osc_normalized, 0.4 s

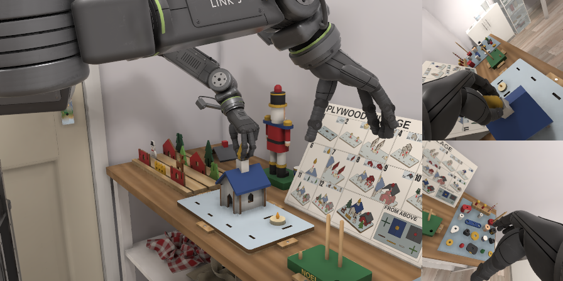R 500 -401 1117, 0 0 -100, 100 0 0, 81, tips 13 -10 103, 18 89 104, 3 90 105, -11 90 102, -24 88 86. L 506 156 919, -1 -3 -100, -34 94 -3, 16, tips 12 -26 104, 20 -54 105, 5 -55 104, -8 -36 47, -18 -35 43. Base. Camera 203 -954 1280, 19 94 -27, 98 -21 -4

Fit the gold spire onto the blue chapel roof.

[0.000, 0.000, 0.000, 0.000, 0.000, 0.000, -1.00, 0.000, 0.000, 0.000, 0.000, 0.000, 0.000, 0.000, 0.000, 0.000, 0.000, 0.000, 0.000, 0.000, 0.000, 0.000, -0.002, -0.002, -0.029, 0.000, 0.000, 0.000, 0.97, 0.000, 0.000, 0.000, 0.000, 0.000, 0.000, 0.000, 0.000, 0.000, 0.000, 0.000, 0.000, 0.000, 0.000, 0.000, 0.000, 0.000, 0.000]
